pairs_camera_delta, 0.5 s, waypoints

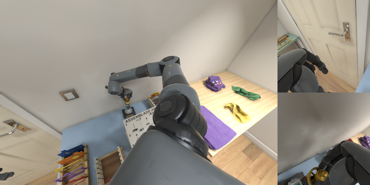R -101 48 776, 1 72 70, 62 -55 56, 24, tips 16 26 123, 25 67 125, 6 66 125, -13 40 59. L -527 314 354, 6 49 87, 100 2 -7, 26, tips 17 -17 123, 26 -75 125, 6 -43 75, -13 -40 66. Base. Head -55 45. Camera 803, 0 -71 -70

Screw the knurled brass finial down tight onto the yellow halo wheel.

R: position x=+0 y=-3 z=+1 rotation rx=-0.2 ry=-39.1 rz=-38.9 grip=+14 thumb thumb_x=+0 thumb_y=-6 thumb_z=+1 index index_x=+1 index_y=+7 index_z=+0 middle middle_x=+0 middle_y=+8 middle_z=+0 ring ring_x=+0 ring_y=+0 ring_z=+7 | L: position x=+0 y=+0 z=+0 rotation rx=+0.1 ry=+0.0 rz=+0.0 grip=+1 thumb thumb_x=+0 thumb_y=+0 thumb_z=+0 index index_x=+0 index_y=+0 index_z=+0 middle middle_x=+0 middle_y=-1 middle_z=-1 ring ring_x=+0 ring_y=+0 ring_z=+0 | base forward=+0 left=+0 turn_left=+0.0
